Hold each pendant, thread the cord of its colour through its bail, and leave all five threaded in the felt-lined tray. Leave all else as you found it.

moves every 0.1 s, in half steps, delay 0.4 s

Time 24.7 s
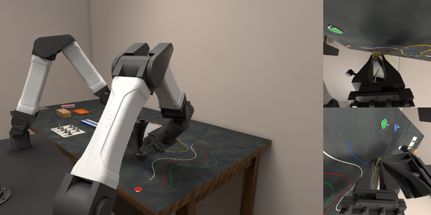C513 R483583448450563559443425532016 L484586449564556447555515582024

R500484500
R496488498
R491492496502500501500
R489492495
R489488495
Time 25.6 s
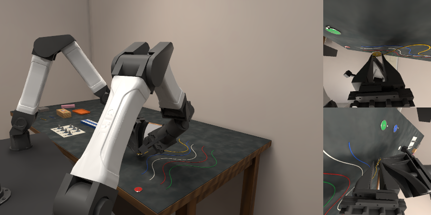C513 R482583447450564559443425533016 L484586450564557448554515583024

hold
hold
R493506501500500500500
R488520501497500501500
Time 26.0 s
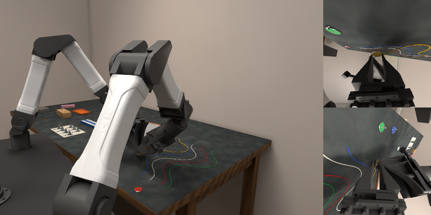C513 R481582447449563559443424533016 L484586450564557448554515583024

R485524504
R482524505497500503500
R479524502
hold
R480524495495498502500
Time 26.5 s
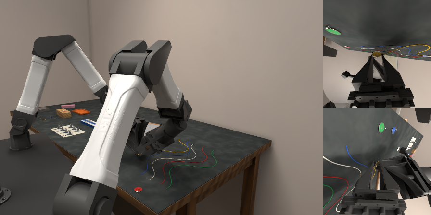C513 R480583447449563559443424533016 L484586451564557449553514583024

hold
R481522494495498502484
hold
hold
hold
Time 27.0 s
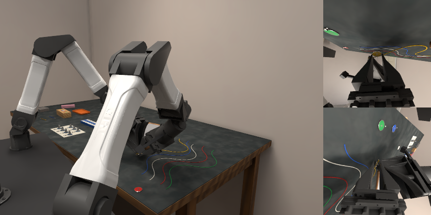C513 R480583448450563560444424533016 L484586452565558450552514584024

hold
hold
hold
hold
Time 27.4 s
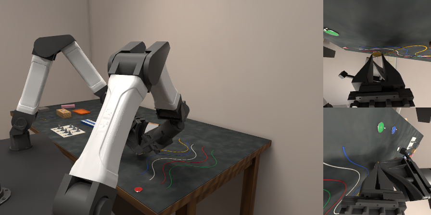C513 R478584448450563559443424532000 L484586452565558451552514584024

R496508498497500501514
R497498501502500501500
R495496502
R491496500
R490504502499500502500
R489512506
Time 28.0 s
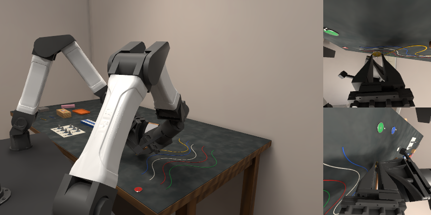C513 R479583448450563559443424532014 L484586452565558451552513584024

R489512510500500500500
R488512512
R488512512 L513496501500502496500
hold
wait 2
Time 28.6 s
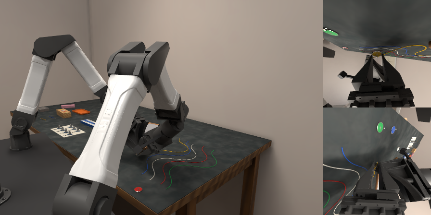C513 R478584448450563560444424533014 L484586452565558451552513584024

R491500505502500501495
R491498500
R489498499
R486502498
R487504499500500500500 L513490500
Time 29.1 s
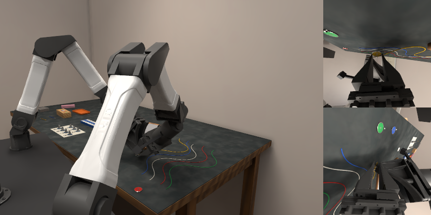C513 R478584449450563559444424533014 L484587452565558451552514584024

R493506501
hold
hold
hold
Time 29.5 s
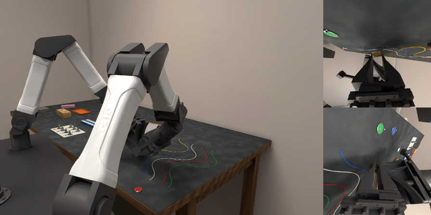C513 R477585448449563559444424533008 L484587452565558451552514584024

R497502501498500499492
hold
hold
hold
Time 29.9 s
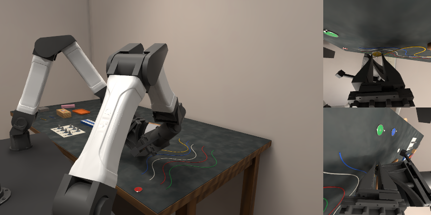C513 R476585449449562560444424533008 L484587452565558451552514584024

R495498502
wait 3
R491494496502500501500
R488490488
R483488475
R479484469
R479482473503500499500
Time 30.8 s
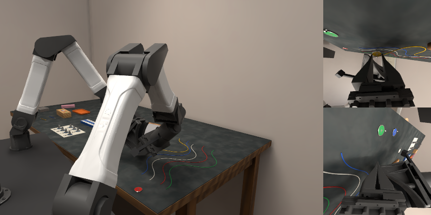C513 R476586448450564559444424534000 L484587452565558451552514584024

R485482480
hold
hold
R496494498
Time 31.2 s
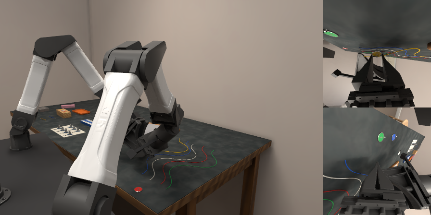C513 R474586444450564559444424535000 L484587452565558451552514584024

hold
hold
R494498508498498495500 L511480518504500495500
R490504513493496490500 L508470541511498496500
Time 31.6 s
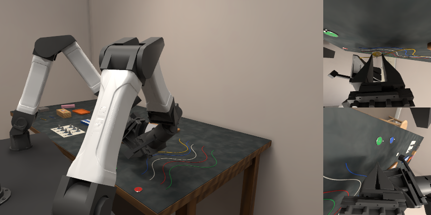C513 R473584442450563559444424534000 L484587452565558451552514584024

R489502519489494482500 L504460563515498496500
R491502524487494476500 L501452584519496498500
R490504522484492473500 L504454597521498498500
R489506519482492472500 L504460603522498499500
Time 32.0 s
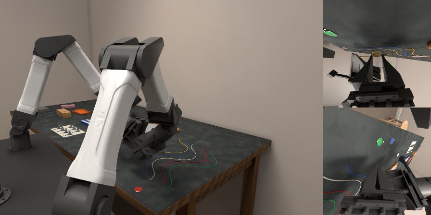C513 R472585442450565558443425535000 L485586453565558451552512585024

R487506518480490471500 L500468606522500501500
R488504521481488469500 L497476608522500501500
R488502521483488470500 L496486610521500503500
R488500521484486468500 L496496610520500505500
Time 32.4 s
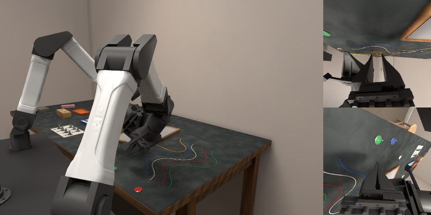C513 R470584446459576550431438538000 L484581469565564459551503586024

R488500521484486468500 L497502608521500507500
R487500523484486468500 L497504608521500507500
R486502520484484468500 L496504610519502506500
R486504520484484468500 L495504612519502506500
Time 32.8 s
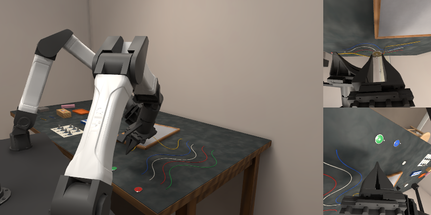C513 R468584449468586541421452539000 L484577484565568466551494586024

R489504524485484469500 L494508614518504508500
R494504532491488472500 L492514615518504508500
R506504560506500481500 L493524618517504510500
R519506588522512490500 L493532622517506510500
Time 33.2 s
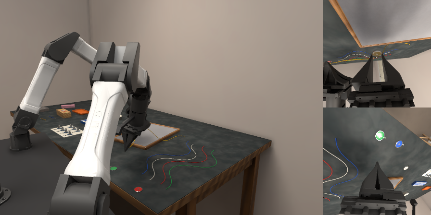C513 R466583453482593531411471535000 L483577502562573473553486584024

R523506609535518501500 L493542626517506512500
R527506620541522506500 L492550624517506512500
R530506608539520507500 L489550605513506510500
R531506587531518505500 L489546581508506510500
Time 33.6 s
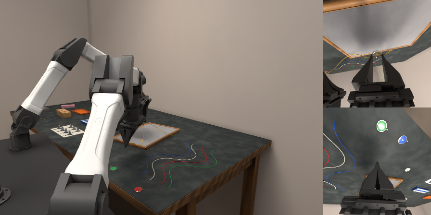C513 R467582461495595531407484532000 L483579521559578480556479580024

R522506552518512504500 L489532548
L492520523502500505500
R506506511
hold
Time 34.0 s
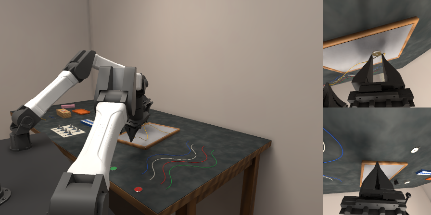C513 R471582479498586552411475538000 L483585540554583485560474576024

hold
hold
R511506514512508503500 L497522501499500502500
R518506528526516505500 L500532496
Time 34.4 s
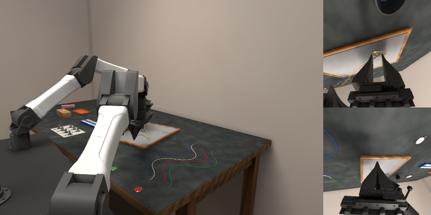C513 R473581484499582557412472539000 L482587544553584486561474575024

R523518550531518505500 L499538497
R522518572531516505500 L495538498
R519522575 L496530498
R513554550505506502500
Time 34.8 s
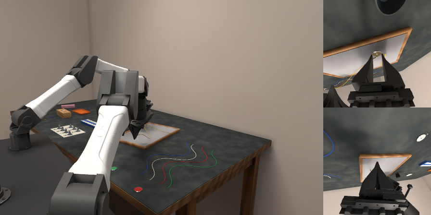C513 R473583485499580559413470540000 L483587544553584486561474575024

R509566524
R505566498491504500512 L496514498497500501507
R504544486491504500500 L497492501500500500500
R510516483493504497500 L497468501500500500504
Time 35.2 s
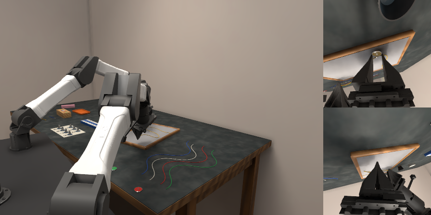C513 R476584496502569572417461540000 L483591544553584486561474574024

R505480474 L489452491498500504500
R503456455493502497500 L482440476498498505500
R510436434488500492500 L472434446497496512500
R521422426487496490500 L465434412497496516500
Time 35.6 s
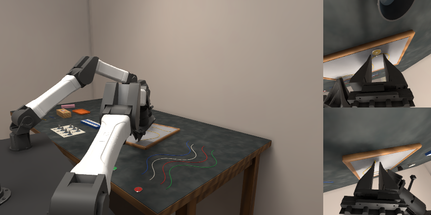C513 R475587498501569573417460540012 L482590544553584486561474575034

R527424416482492487500 L462446377495496520500
R536442407475490487500 L457464362496494523500
R539466395469488486500 L454482354497494525500
R541486385465488486500 L449494351497492525500
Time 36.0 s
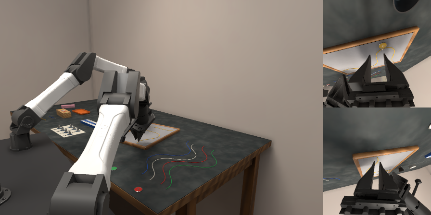C513 R475585490503575567417465543012 L478584538548586484561480576034

R540494382462486487500 L448502349500492524500
R541492387463486490500 L447506351503490523500
R541488391467484491500 L451508352505490522500
R540488393468484492500 L449512356508490521500
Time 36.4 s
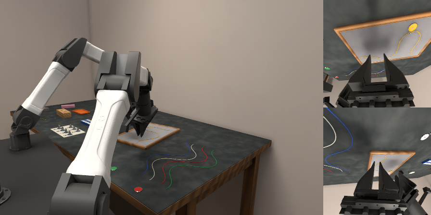C513 R480576475504583556412477541012 L472578514536591482561491578034

R541492391468482494500 L449520356511492520500
R540498393467482496500 L449528356511492518500
R538506392466482498500 L451534357513492515500
R537512394468484498500 L452538364514490513500
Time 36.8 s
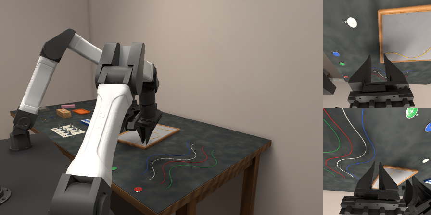C513 R486577456504593536407490536012 L463580488523596484558500582034

R531512408473486501500 L456540385512492512500
R525508430480488500500 L461538412510494511500
R519502458489492499500 L474526446507498508500
hold
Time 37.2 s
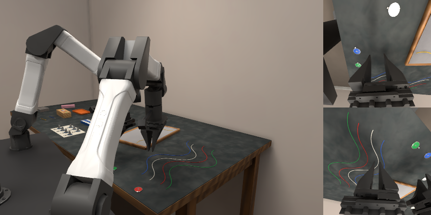C513 R492578438503598517404498527012 L455586463513599490554501584034

hold
hold
L494516499499502502500
L496524498496502500500
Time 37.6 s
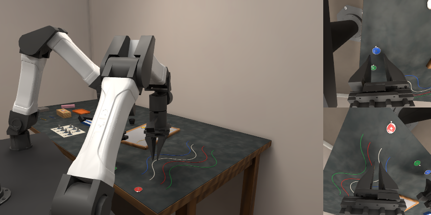C513 R496581428501600506402500521012 L450591449508600495551500586034

L496532498496504500500
L496534500496504500500
L495534502
L494530504497502501500
L495522502
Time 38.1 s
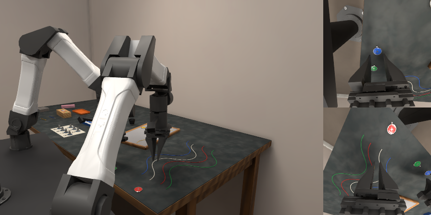C513 R496582427501600506402500521012 L450592449508600495552500586034

hold
hold
R501494498500500500500 L495518502499500502488
R498498499
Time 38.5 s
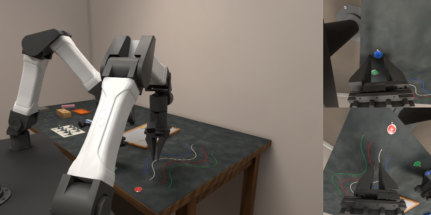C513 R496582427501600506402500521012 L450596448509599493553501585034

R497498501
R500498500 L496514500497500501500
L503494499496494500500
L512472499491482500500
L518466499483460508500
L526470501479440512500
L531478503475422517500
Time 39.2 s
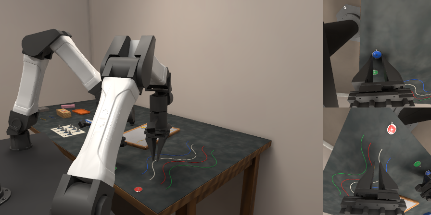C513 R495582427501600506402500521012 L450596448509599493553501585024

L531484505470414522500
R498502504 L529486504469410525500
R494508508 L529488504468410527500
R488516521 L530490503470410528500
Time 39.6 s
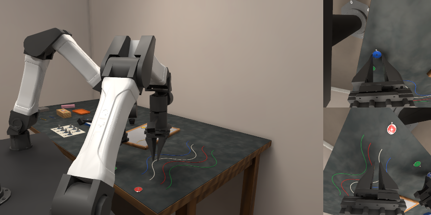C513 R495582427501600506402500521012 L451592448506599487536510593024

R480526535 L531490503469410530500
R469536548501500498500 L529490504468410532500
R462540549 L528492506467412533500
R463538547 L525494507468412536500
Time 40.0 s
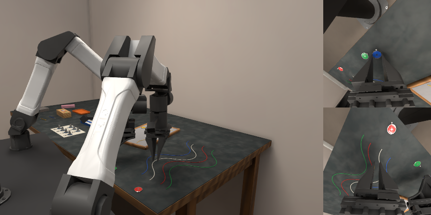C513 R495582428501600506402500521012 L456590449504596473484527595024

R473534540 L524496504467414538500
R483524527 L524498504465416539500
L523502504462416540500
R496510505 L521506503461416542500
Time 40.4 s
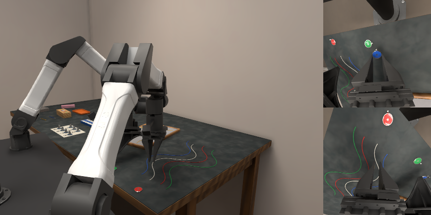C513 R491586434501600506402500521012 L461588450506591458434535567024

R497508501 L519508502460420543500
L515508500465432539500
L513508500472448531500
L507506499482468520500
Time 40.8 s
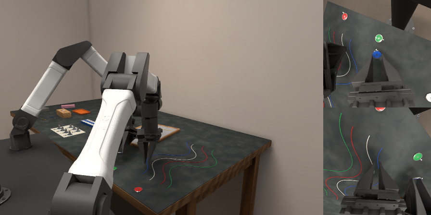C513 R487590439501600507402500521012 L465587451511583446405525519024

L503506499489484510500
hold
hold
R496504500502500501500 L496506500
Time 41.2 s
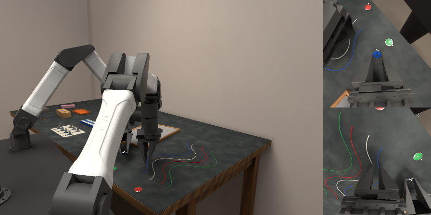C513 R487590440501600508402500521012 L469587451518575437403504476024

R496502500507500503500
R496508498512498503500
R495512498512498503500
R498520499510498502500
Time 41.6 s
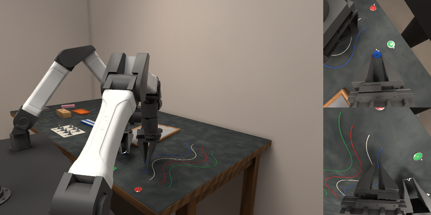C513 R487590440501600508402500521012 L469588451519574435404499471024

R498530499505498502500
R500524500
R502522501
hold
